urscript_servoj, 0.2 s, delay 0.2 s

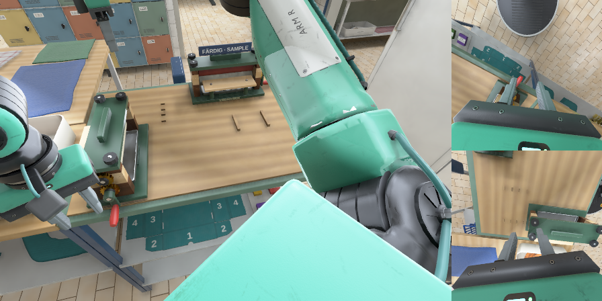R joints 118 23 -117 52 -61 94 128, 756 -252 297, 0 0 -100, -97 23 0, 40. L joints 96 20 -81 119 101 -97 -88, 408 1 188, 0 0 -100, 15 99 0, 40. Torso joints 629. Base. Head -44 47. Camera 114 -56 534, 49 -47 -74, -69 -72 0
servoj([2.0552, 0.3934, -2.0411, 0.9046, -1.0627, 1.6433, 2.2293]) # right
rq_move(163) # right
servoj([1.6807, 0.3404, -1.4074, 2.0773, 1.7574, -1.6974, -1.5377]) # left
rq_move(163) # left
set_torso([0.629])
set_base([0.000, 0.000, 0.0000])
set_head([-0.7609, 0.8234])

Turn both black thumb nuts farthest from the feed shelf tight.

halt
